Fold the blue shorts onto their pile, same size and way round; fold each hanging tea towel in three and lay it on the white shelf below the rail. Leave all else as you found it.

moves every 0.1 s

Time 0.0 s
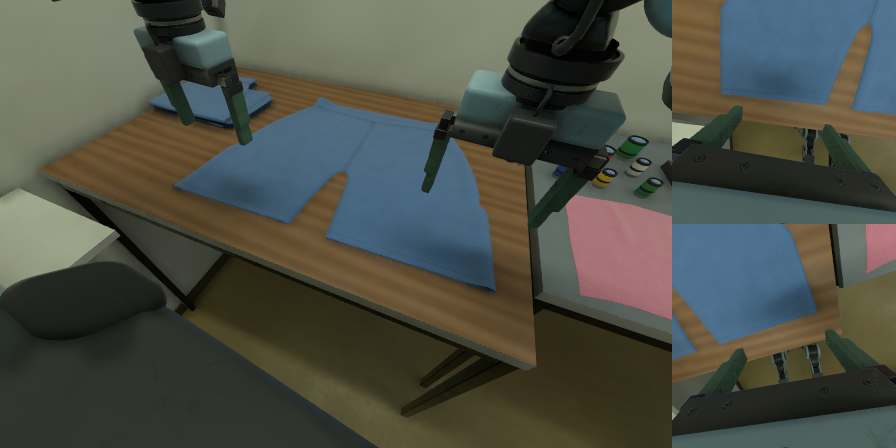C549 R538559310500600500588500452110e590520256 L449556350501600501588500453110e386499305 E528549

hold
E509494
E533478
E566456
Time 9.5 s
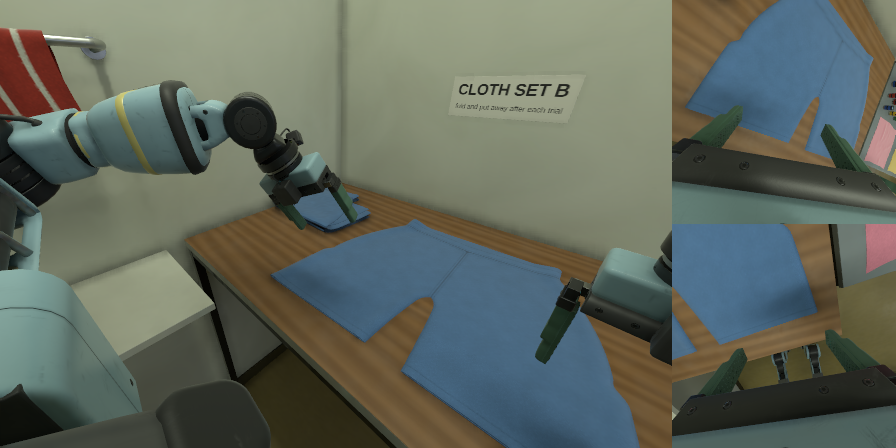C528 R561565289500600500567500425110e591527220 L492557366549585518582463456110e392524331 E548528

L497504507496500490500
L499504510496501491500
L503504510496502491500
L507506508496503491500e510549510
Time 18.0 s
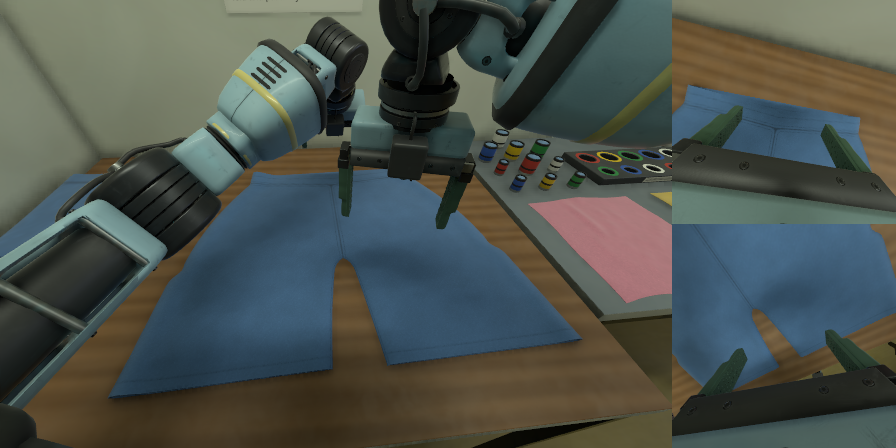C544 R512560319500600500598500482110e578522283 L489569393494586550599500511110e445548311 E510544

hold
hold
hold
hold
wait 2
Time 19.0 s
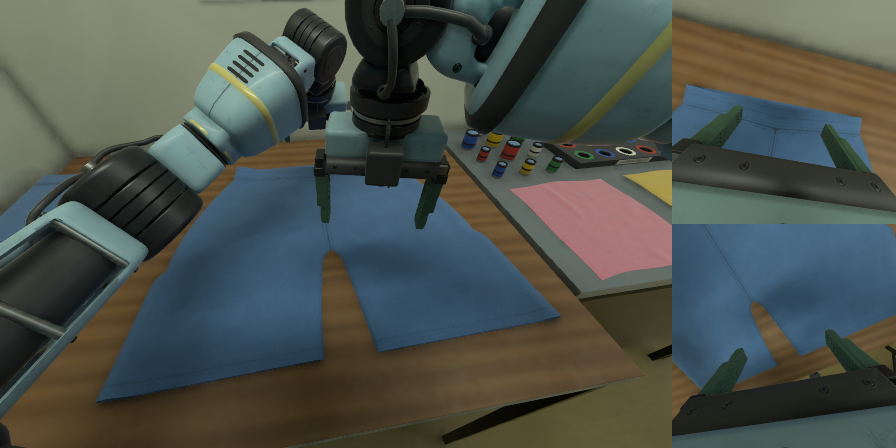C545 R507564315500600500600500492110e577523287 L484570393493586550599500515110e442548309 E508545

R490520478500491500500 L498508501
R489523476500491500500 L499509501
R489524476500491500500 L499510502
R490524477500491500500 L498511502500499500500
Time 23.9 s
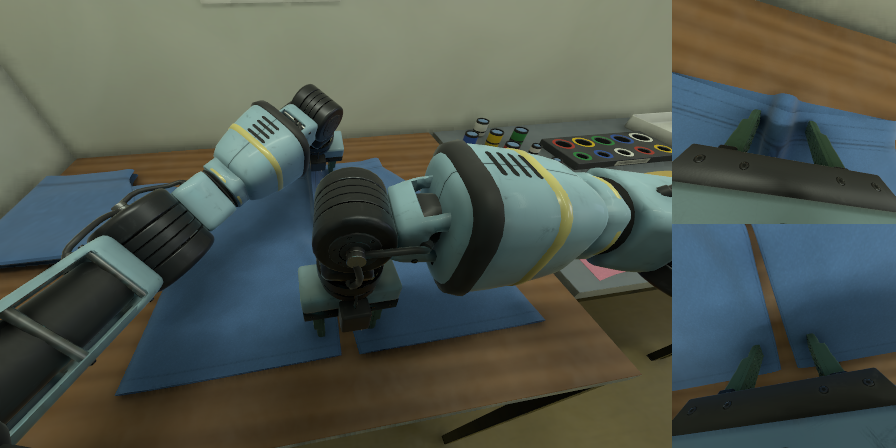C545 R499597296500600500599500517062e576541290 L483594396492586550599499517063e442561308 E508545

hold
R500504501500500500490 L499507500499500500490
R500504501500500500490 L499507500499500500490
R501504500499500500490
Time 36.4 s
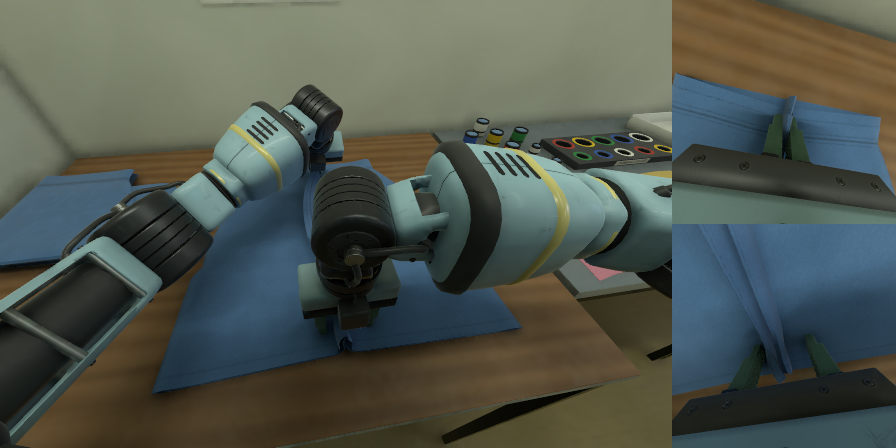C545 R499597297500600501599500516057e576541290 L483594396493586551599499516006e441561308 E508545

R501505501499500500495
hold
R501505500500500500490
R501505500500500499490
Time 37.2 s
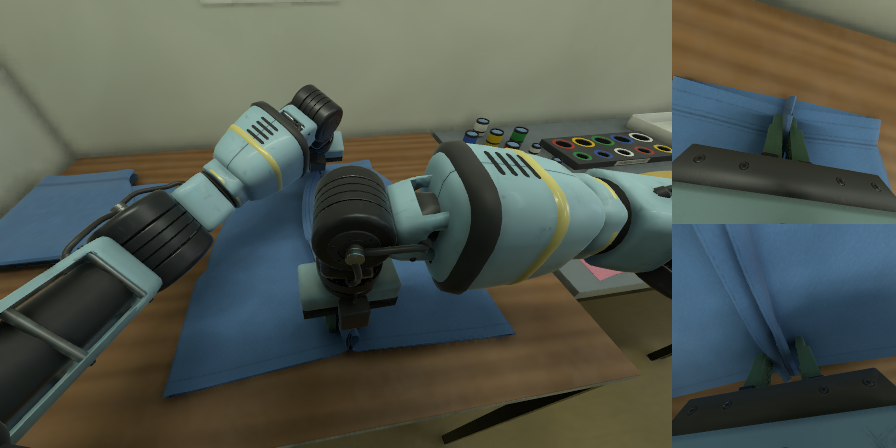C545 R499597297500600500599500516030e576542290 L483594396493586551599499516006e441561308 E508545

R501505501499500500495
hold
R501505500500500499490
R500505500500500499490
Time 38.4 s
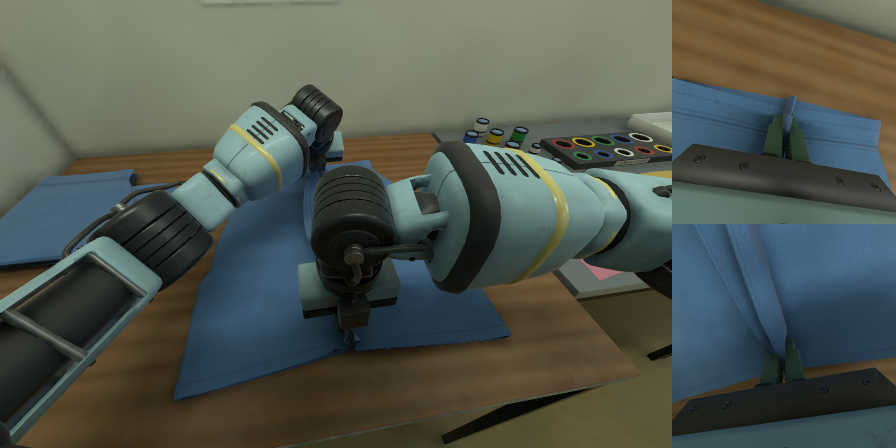C545 R499597297500600501599500516004e576542290 L483594396493586551599499516006e441561308 E508545

hold
hold
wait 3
R501502500 L499504501
R502499500499499500500 L499500500499499501500
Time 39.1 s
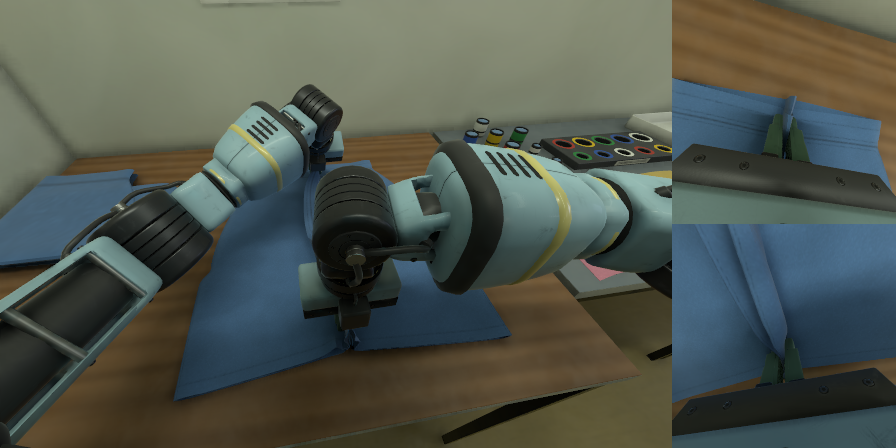C545 R499597297500600501599500516004e576541290 L483594396493586550599499516006e441561308 E508545

R503494500499499501500 L500494500500499501500
R504488501 L501486500502500500500
R505484501500500502500 L502479499503500500500
R505483500499500502500 L501477499503500501500
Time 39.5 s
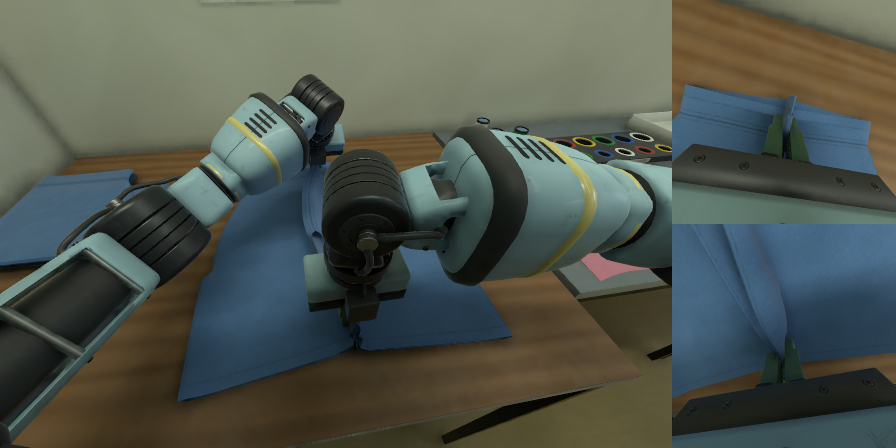C545 R501593297498600500599502517004e579540289 L483588396492585552599500516006e441559308 E508545

R506482500499500502500 L502478500503500501500
R506482501499500502500 L503478500503500500500
R508482501500500503500 L503477500503500500500e498489503
R510481501500500503500e516490494 L504476500504500501500
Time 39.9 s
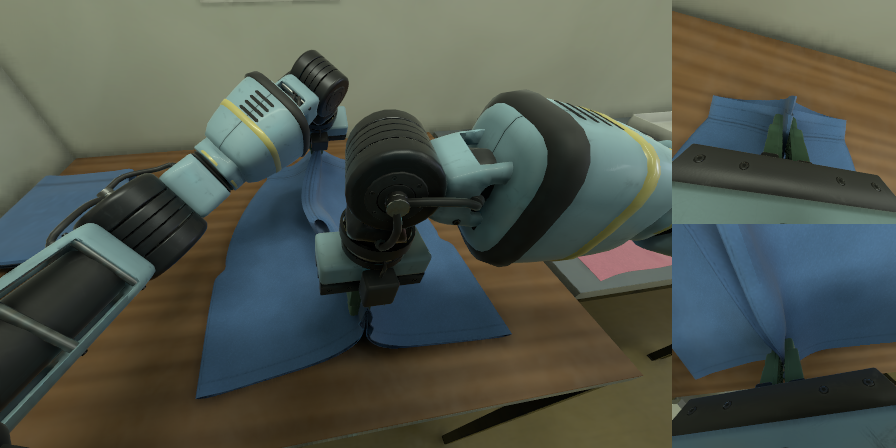C545 R503584297494600499598506517004e583537287 L484578395491583556599500516006e440555309 E508545

R513479502499500504500 L506474501505500501500
R515477502499500505500 L508471501505500501500
R516477502499500505500 L508472500505500501500
R516477502499500505500 L507472500505500501500
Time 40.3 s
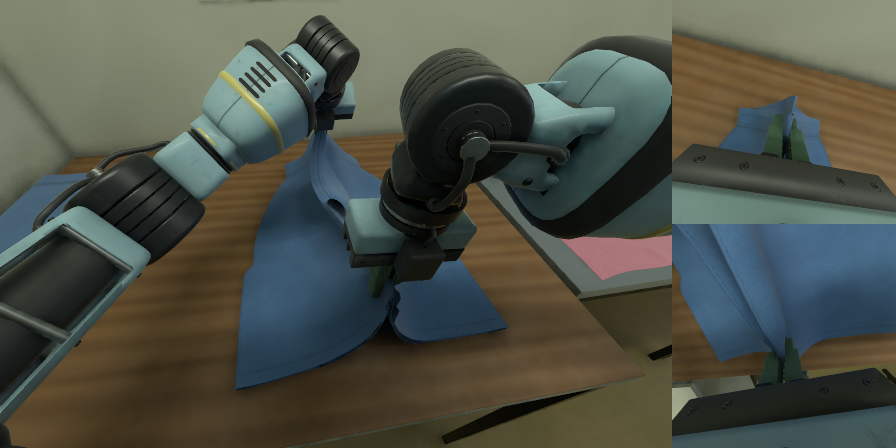C545 R509575298488599498598512517004e591533283 L487567395490579561599500516006e442550309 E508545

R515479503498500505500 L506475501505500501500
R513482502499500505500 L506479501505500501500
R510488501499500503500 L505485501
R507492501499500502500 L503490501502500500500
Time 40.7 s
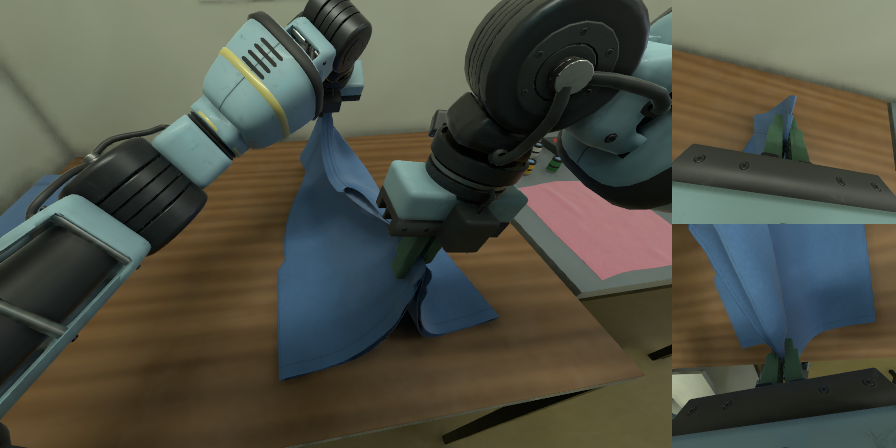C545 R515566299480598497597520516004e598532280 L490557395489574566599500516006e445545309 E508545

L501495500502500500500
L500499500
hold
hold
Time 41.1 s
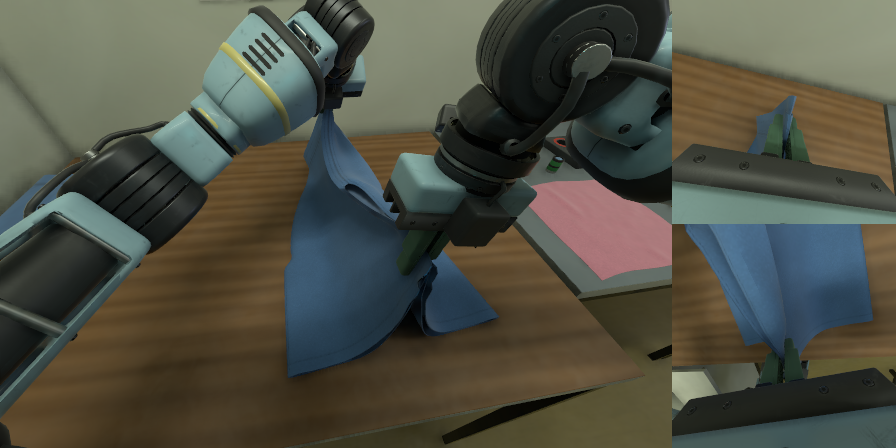C545 R516565299479598496596521516004e599532279 L490555395489573567599500516006e445545309 E508545

hold
hold
R500499499
hold
R500500499
R500500499
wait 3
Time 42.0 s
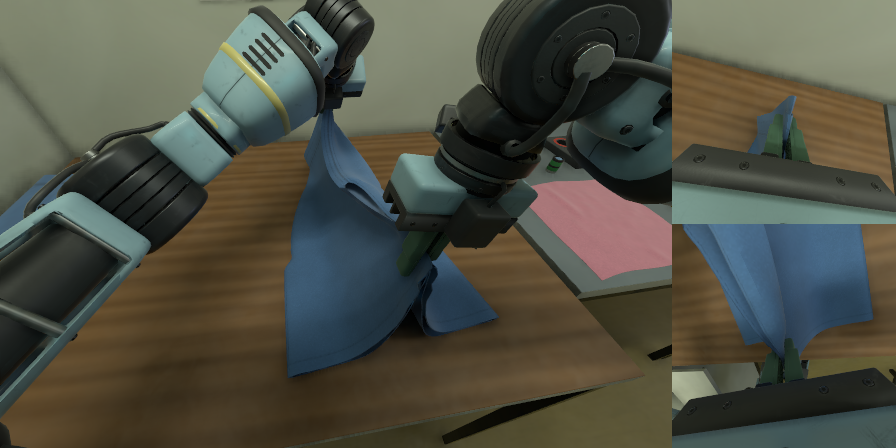C545 R516565299480598496596521516004e599532279 L490555395489573567599500516006e445545309 E508545

R504495500500500501500 L502494500501500500500
R509488501500500502500 L504488500503500501500
R515481502499500504500 L508479500505500501500
R520475502499500506500e518495487 L511473500506500501500
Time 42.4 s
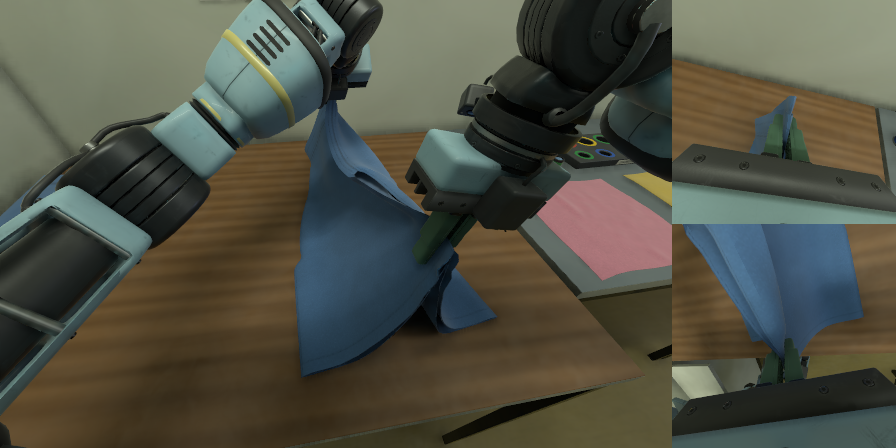C545 R521559300475597496595525516004e602531277 L493549395489570571599500516006e446543309 E508545

R524471503499500507500e522495484 L512468500506500501500
R525470503498500508500e519496485 L512469500506500501500
R523474503498500507500 L513472501507500501500
R522479503499500506500 L511477501506500501500
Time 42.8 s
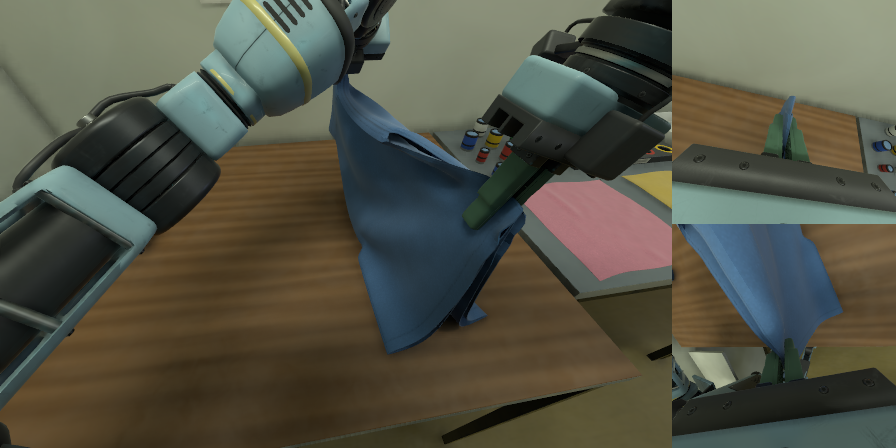C545 R531548302465593494592536515004e610530270 L498537396488563577599500516006e452536307 E508545

R520484503499500505500 L511483501504500501500
R518487503499500505500 L511486501504500501500
R518489502499499504500 L511489500504500501500
R518490503499500504500 L510489500504500501500
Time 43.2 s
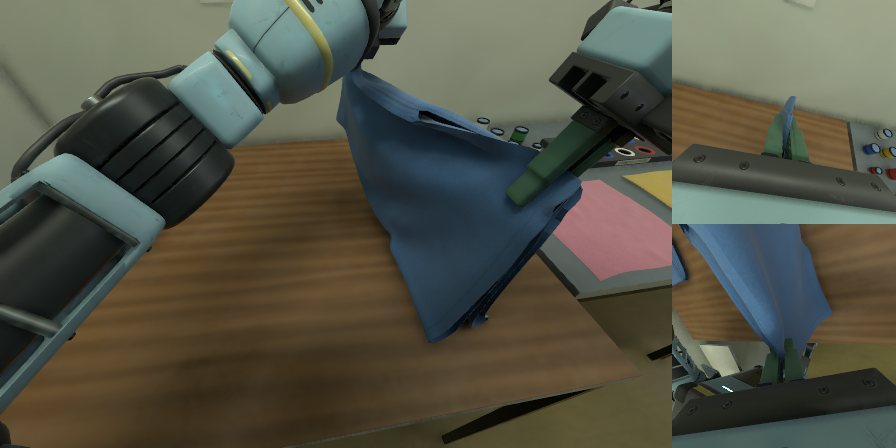C545 R540542303458591493589542515004e615531266 L503531396487559580599500516006e457531305 E508545

R516491502499500504500 L510491501503500500500
R514493502499500503500 L509492501502500500500
R511495501499500502500 L506494500502500501500
R507496501499500502500 L504496500
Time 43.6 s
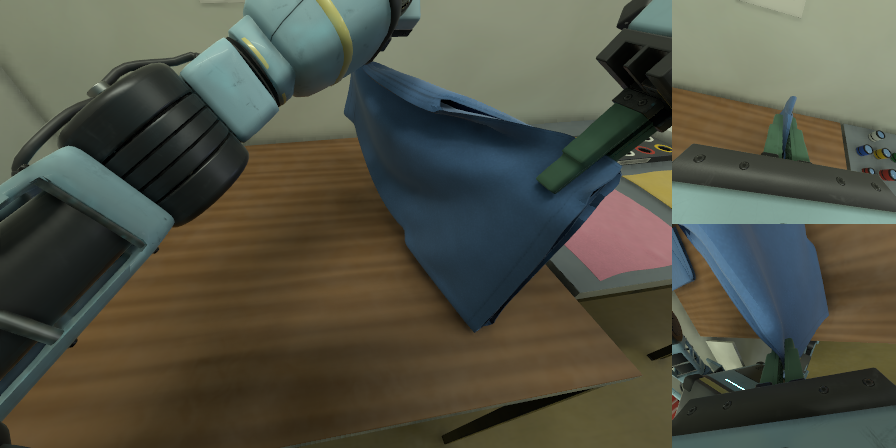C545 R545540304454589492587546514004e618532263 L506528396487557581599500516006e461528303 E508545

R503498500500500501500
L500499501
hold
hold
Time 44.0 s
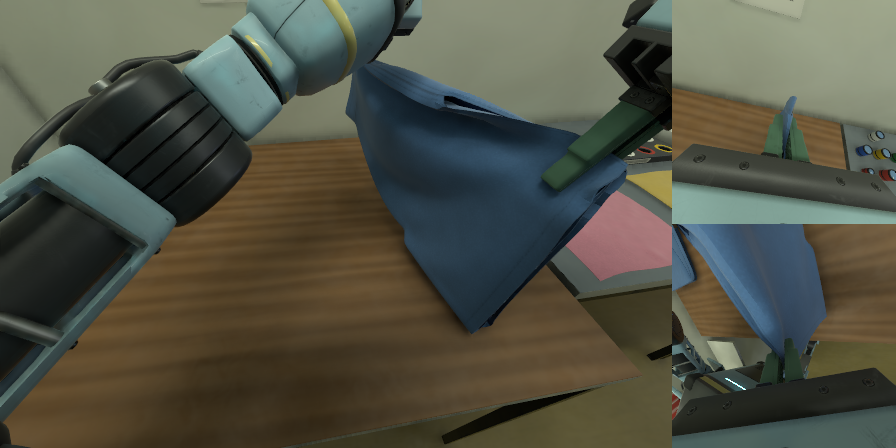C545 R546539304454588492587547514004e618532263 L507528396487556581599500516006e463528302 E508545

hold
hold
hold
hold
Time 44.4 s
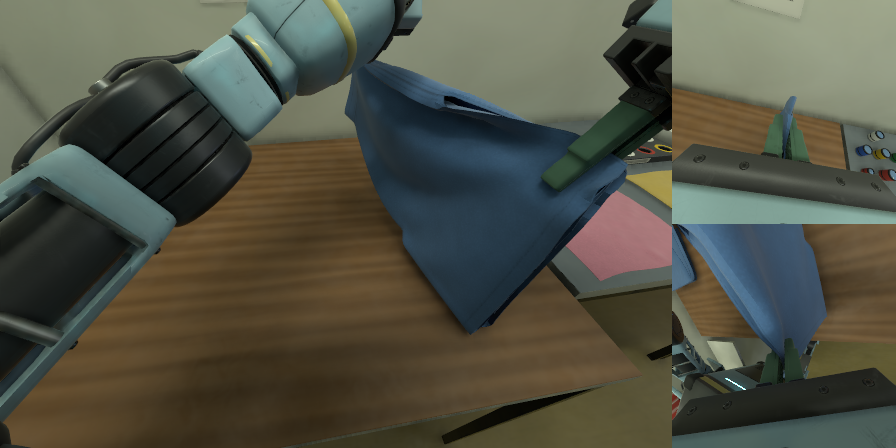C545 R546539304454588492587547514004e618532263 L507528396487556581599500516006e463528302 E508545

hold
hold
hold
hold
hold
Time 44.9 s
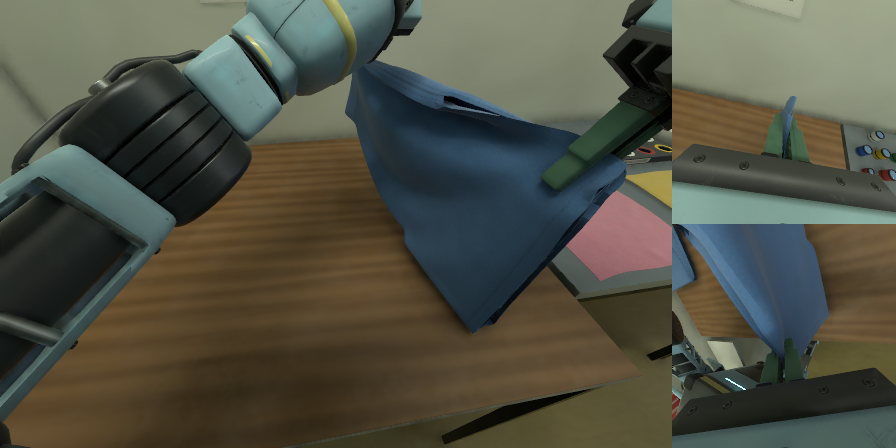C545 R546539304454588492587547514004e618532263 L507528396487556581599500516006e462528302 E508545

hold
hold
hold
hold
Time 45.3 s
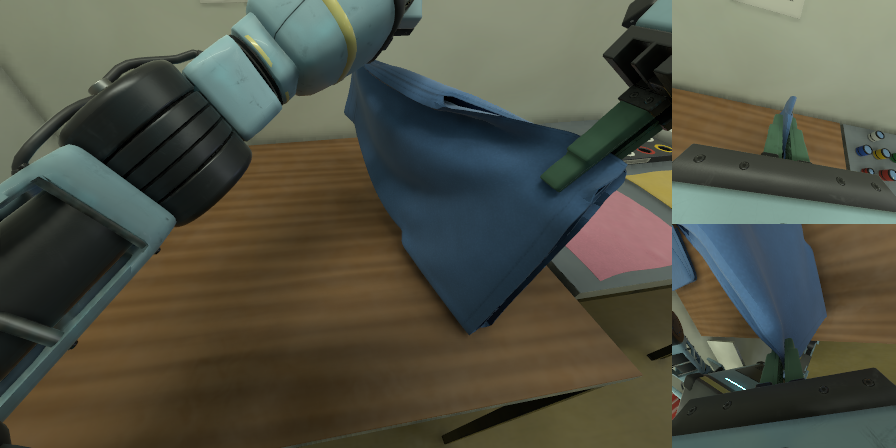C545 R546539304454588492587547514004e618532263 L507528396487556581599500516006e462528302 E508545

hold
hold
hold
hold
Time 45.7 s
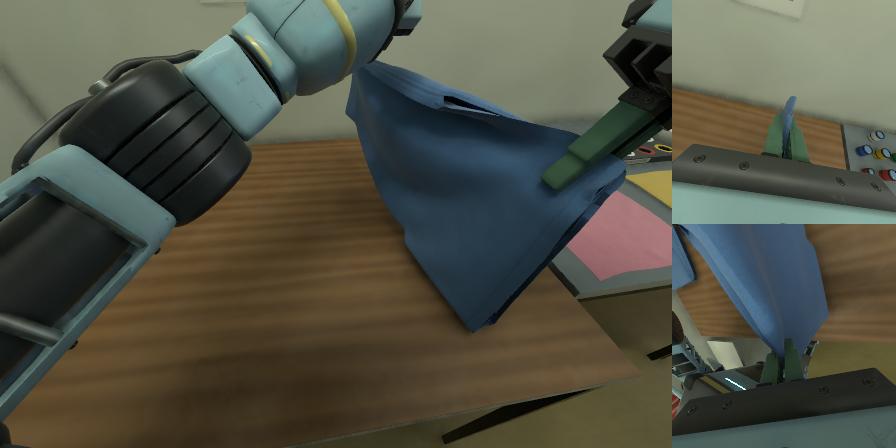C545 R546539304454588492587547514004e618532263 L507528396487556581599500516006e462528302 E508545

R498500499500500498500 L498501500
R495501499501500495500 L497502500
R491503499501500491500e492489506 L494504501499499500500
R489504498502500489500 L493505501
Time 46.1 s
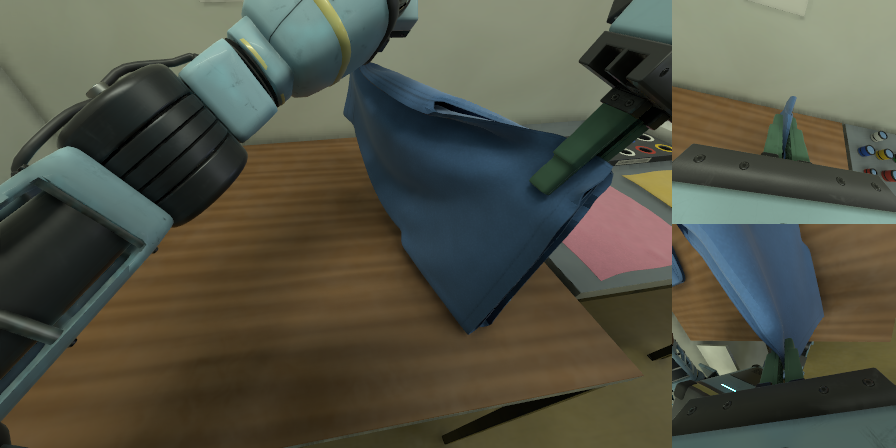C545 R543540303463593494591538515004e616529264 L505529396486557581599500517006e461528303 E508545

R486504497502500489500 L492506500499500499500
R485504497502500489500e485482509 L491507500498500499500
R483506497501500490500e487481506 L489510501498500499500
R482508496501500492500e486485507 L489511500498501499500e484507507
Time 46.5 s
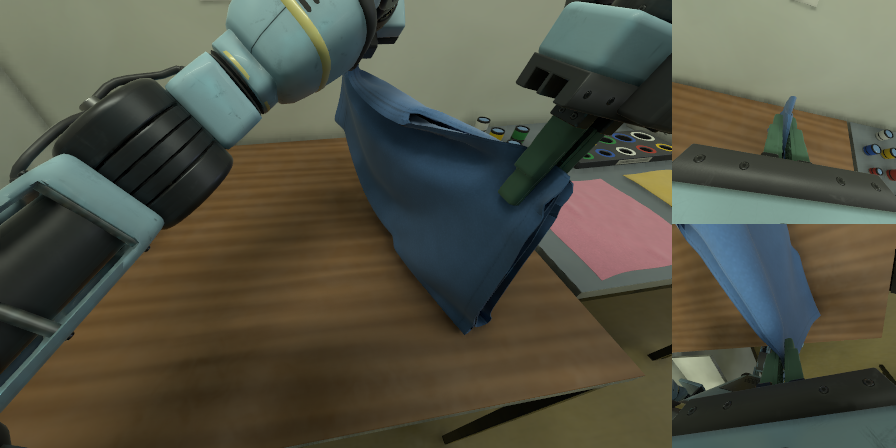C545 R536542302478597496596522516004e609522268 L501532396487560579599499516006e457532305 E508545

R481511496501500493500 L487514500497500498500
R479514497501500494500 L486516499496500497500
R478516497501500494500 L485518499496500496500
R479517496501500493500 L484519499497500496500
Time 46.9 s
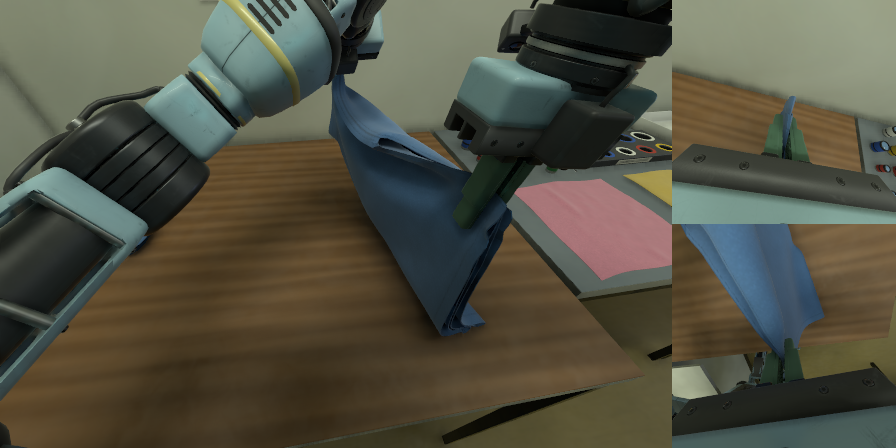C545 R527549301488599498598512516004e602519273 L494539395490565576599496516006e448537308 E508545

R479517496501500493500 L484520499497500496500
R479518497501500494500 L484521498497500496500
R480520497501500494500 L483523498497500495500
R480520496501500493500e477497511 L483524498497501494500
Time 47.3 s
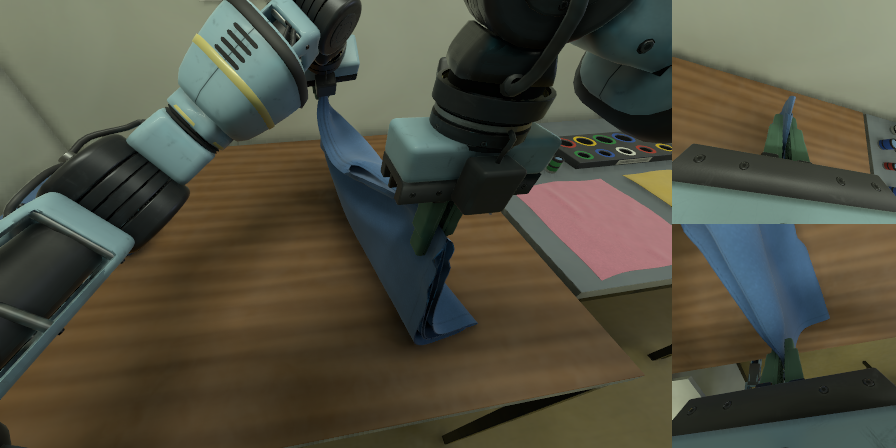C545 R519556299496600499599504516004e593519279 L488548395494568573598491516006e439545310 E508545

R480521496501500493500e476496510 L482525498497501494500
R480521497502500493500 L482525497497500494500
R481521497501500493500 L483525498497500494500
R482520497501500494500 L484523498497501493500
